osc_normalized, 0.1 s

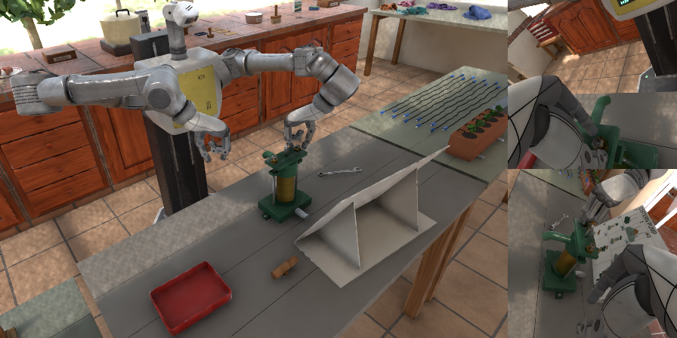R 595 -227 264, -1 0 -100, 51 86 0, 12, tips 15 31 135, 17 71 136, 7 47 80, -11 43 71. L 658 36 223, 0 0 -100, 75 66 0, 10, tips 15 -32 134, 16 -70 135, 7 -47 80, -11 -43 71. Base. Camera 1269 -652 765, -63 53 -57, 65 76 -3

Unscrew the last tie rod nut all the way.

[0.000, 0.000, 0.000, 0.000, 0.000, 0.000, 0.77, 0.000, 0.000, 0.000, 0.000, 0.000, 0.000, 0.000, 0.000, 0.000, 0.000, 0.000, 0.000, 0.000, 0.000, 0.000, 0.000, 0.000, 0.000, 0.80, 0.000, 0.000, 0.000, 0.000, 0.000, 0.000, 0.000, 0.000, 0.000, 0.000, 0.000, 0.000, 0.000, 0.000, 0.000]
